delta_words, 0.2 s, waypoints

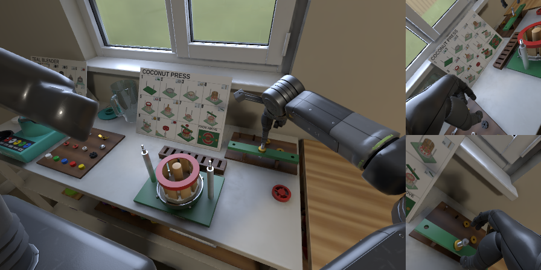R 198 399 485, 0 100 1, 36 -1 93, 66, tips 15 7 125, 23 87 125, 6 87 125, -10 41 66, -21 39 60. L -413 334 471, 0 100 0, -71 0 -71, 14, tips 15 -26 124, 15 -67 126, 7 -43 74, -10 -40 66, -22 -39 59. Base. Camera 1288, -2 64 77, 100 4 0

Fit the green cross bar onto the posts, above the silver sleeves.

R right 3 down 8 away 4 ccw 1 open 1t500500500i500500500m500500500r500499500l500501500 L right 0t500501500i500500500m500500499r500500500l501500499
